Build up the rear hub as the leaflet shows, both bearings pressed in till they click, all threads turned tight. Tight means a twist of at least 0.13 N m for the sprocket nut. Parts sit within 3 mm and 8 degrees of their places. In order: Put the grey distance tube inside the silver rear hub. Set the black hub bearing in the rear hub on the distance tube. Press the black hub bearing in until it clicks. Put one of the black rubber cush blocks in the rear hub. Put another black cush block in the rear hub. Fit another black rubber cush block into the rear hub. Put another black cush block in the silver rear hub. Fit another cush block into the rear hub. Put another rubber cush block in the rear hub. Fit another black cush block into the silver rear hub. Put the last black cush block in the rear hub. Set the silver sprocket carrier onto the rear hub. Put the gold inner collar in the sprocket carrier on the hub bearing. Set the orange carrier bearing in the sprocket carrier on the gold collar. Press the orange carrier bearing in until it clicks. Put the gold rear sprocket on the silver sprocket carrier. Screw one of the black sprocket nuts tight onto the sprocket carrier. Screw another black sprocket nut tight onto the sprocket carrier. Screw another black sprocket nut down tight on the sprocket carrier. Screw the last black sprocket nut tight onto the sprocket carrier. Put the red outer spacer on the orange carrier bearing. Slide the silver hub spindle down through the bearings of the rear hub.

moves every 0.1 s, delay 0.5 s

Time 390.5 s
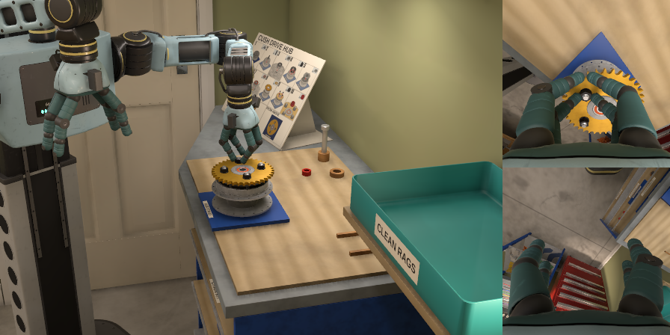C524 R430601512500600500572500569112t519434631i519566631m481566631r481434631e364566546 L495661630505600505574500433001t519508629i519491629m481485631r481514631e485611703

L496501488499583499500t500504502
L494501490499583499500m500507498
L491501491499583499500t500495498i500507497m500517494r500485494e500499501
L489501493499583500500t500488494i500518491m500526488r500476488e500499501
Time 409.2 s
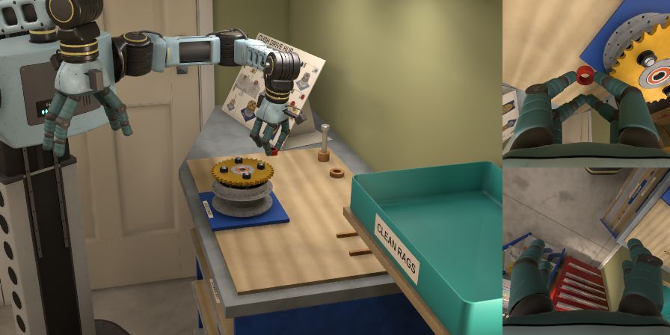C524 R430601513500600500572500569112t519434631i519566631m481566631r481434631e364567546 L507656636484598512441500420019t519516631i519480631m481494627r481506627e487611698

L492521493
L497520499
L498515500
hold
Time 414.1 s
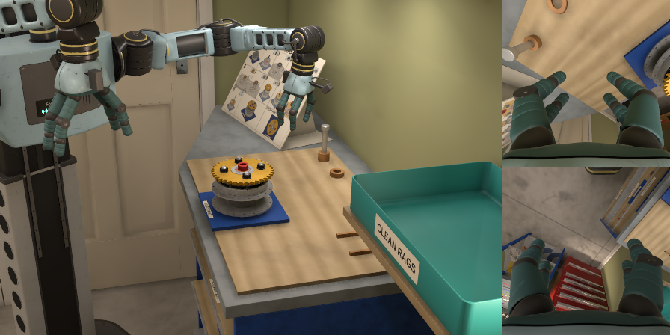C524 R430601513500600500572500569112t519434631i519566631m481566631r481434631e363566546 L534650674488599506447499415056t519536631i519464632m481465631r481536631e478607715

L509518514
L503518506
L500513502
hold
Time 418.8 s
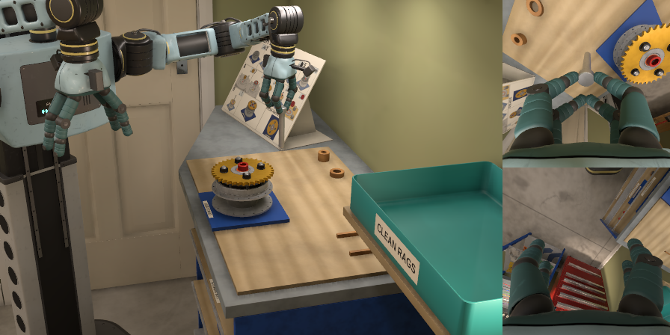C524 R430601513500600500572500569112t519434631i519566631m481566631r481434631e363566546 L513634647492600505446500416018t519517630i519482631m481494627r481506627e483606707

L467493460e505481470
L476504473e502486482
L486513485e501495491
L493515493
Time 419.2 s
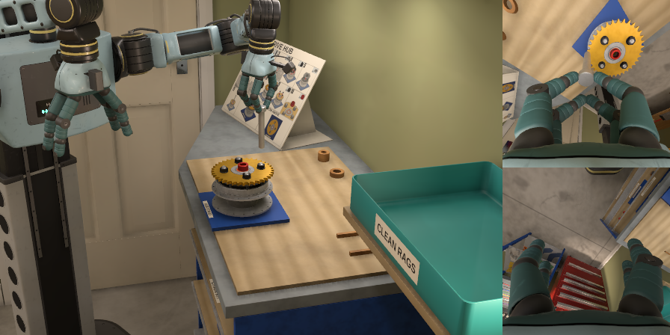C524 R430602512500600500572500569112t519434631i519566631m481566631r481434631e363566546 L500627629492600506446500416018t519517630i519482631m481494627r481506627e488601696

L497512498
L498507500
hold
hold
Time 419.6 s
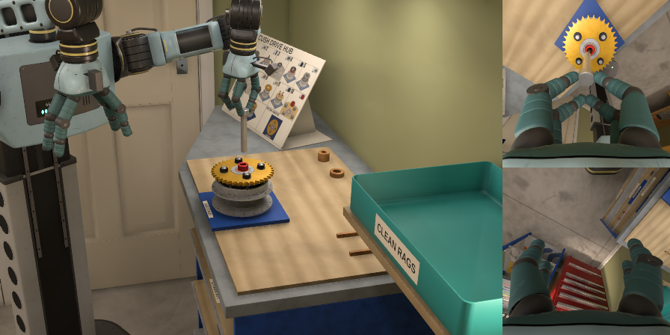C524 R430602512500600500572500569112t519434631i519566631m481566631r481434631e363566546 L491627619492599506446500416018t519517630i519482631m481494627r481506627e489596688

hold
hold
Li500516493
hold
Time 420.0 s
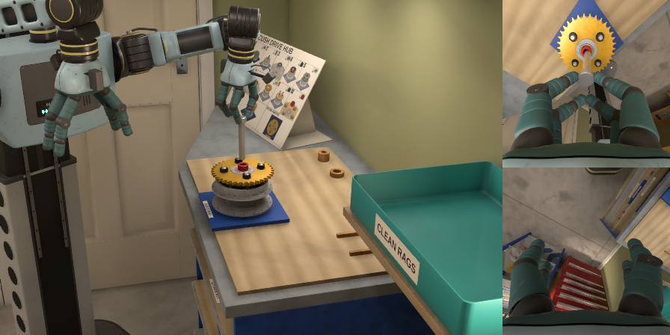C524 R430601512500600500572500569112t519434631i519566631m481566631r481434631e363566546 L491630618491599505446500416018t519517630i519482631m481494627r481506627e489597689

hold
hold
hold
L500500500501500500500
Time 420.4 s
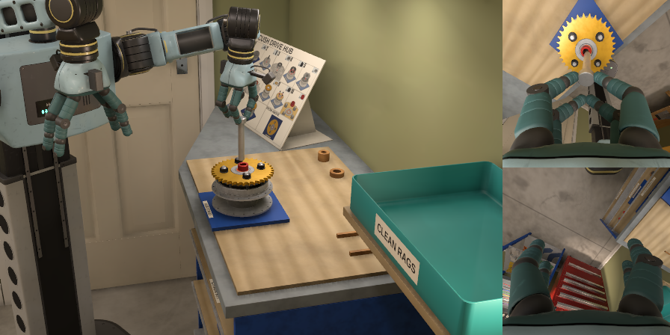C524 R430601512500600500572500569112t519434631i519566631m481566631r481434631e363566546 L491630618491599505446500416018t519517630i519482631m481494627r481506627e489597689

L501502499502500500500
L502503498503500500500
L502504498504500500500
L501505499
L499506499
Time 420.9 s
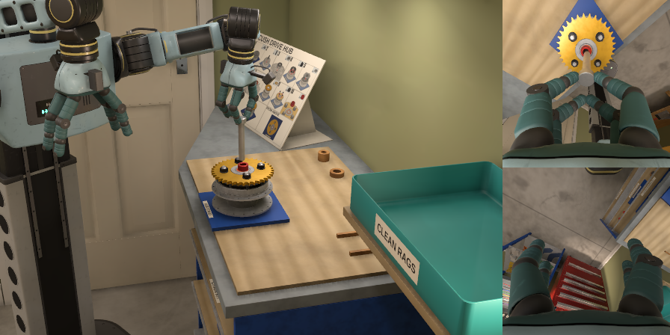C524 R430601512500600500572500569112t519434631i519566631m481566631r481434631e363566546 L491630618491599505446500416018t519517630i519483631m481494627r481506627e489597689

L499506500
L498505500
L498503501
hold
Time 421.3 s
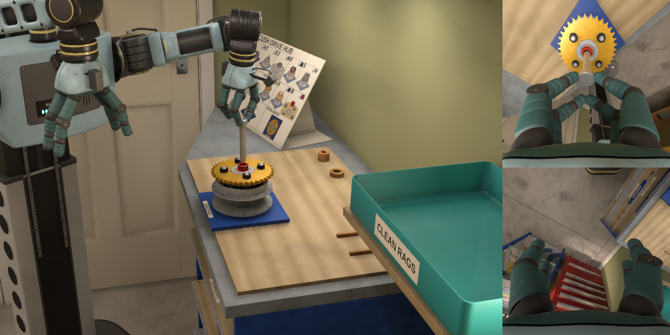C524 R430602512500600500572500569112t519434631i519566631m481566631r481434631e363566546 L492631618491599508446502416018t519517630i519483631m481494627r481506627e490597687

hold
hold
L498503500
L498507500
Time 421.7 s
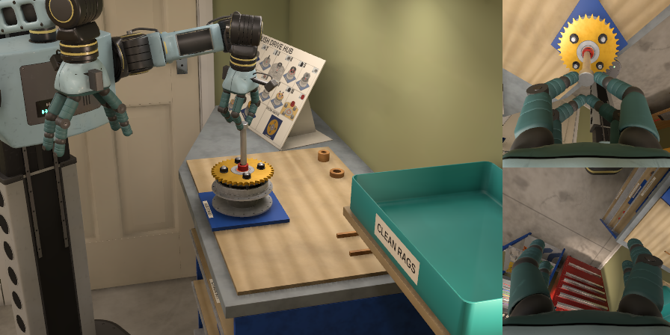C524 R430601512500600500572500569112t519434631i519566631m481566631r481434631e363566546 L492634618491599510446503416018t519517630i519483631m481494627r481506627e490598687

L498515500
L498520500
L498522501
L499521501
L499514501
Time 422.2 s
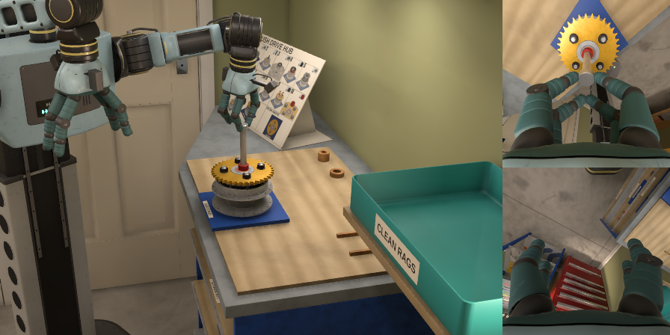C524 R430601512500600500572500569112t519434631i519566631m481566631r481434631e363566546 L492635618491599509446503416018t519517630i519483631m481494627r481506627e490598687

hold
hold
hold
hold
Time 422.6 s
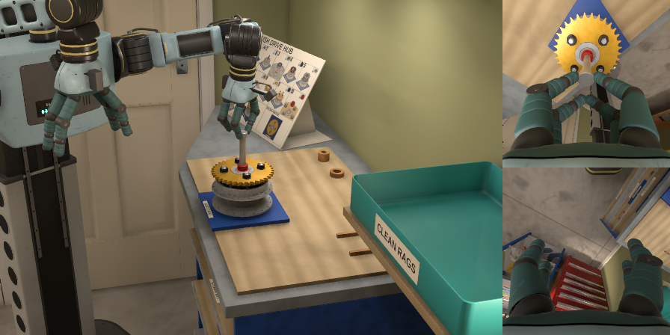C524 R430601512500600500572500569112t519434631i519566631m481566631r481434631e363566546 L491641618491599510446503416018t519517630i519483631m481494627r481506627e490600688

hold
L502502501
L503501502
L502501503
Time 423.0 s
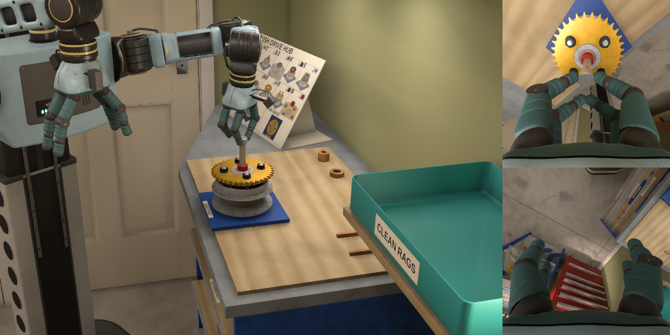C524 R430601512500600500572500569112t519434631i519566631m481566631r481434631e363566546 L491643618491599509446503416017t519517630i519483630m481494627r481506627e490601688

L499500505
L495499504
L492499503
L492499499
L493500496
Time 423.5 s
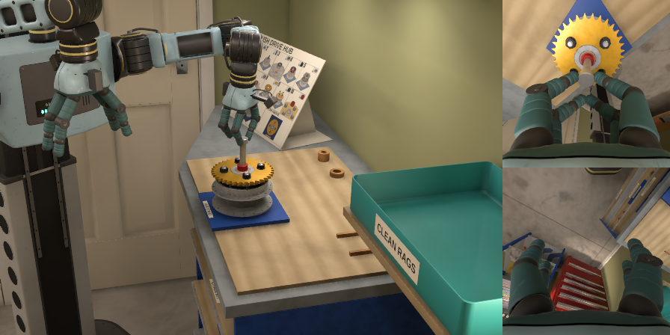C524 R430602512500600500572500569112t519434631i519566631m481566631r481434631e363566546 L492644618491599509446503416018t519517630i519483630m481494627r481506627e490601688

L496500494
L499500494
L503500495
L505500498
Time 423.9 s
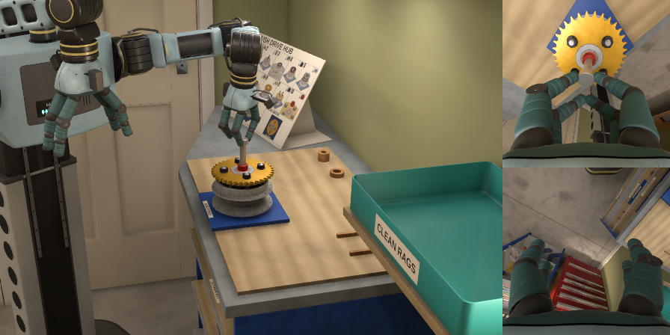C524 R430601512500600500572500569112t519434631i519566631m481566631r481434631e363566546 L491644619491599509446503416018t519517630i519483630m481494627r481506627e490601689

L505500501
L504500504
L501500506
L498500507
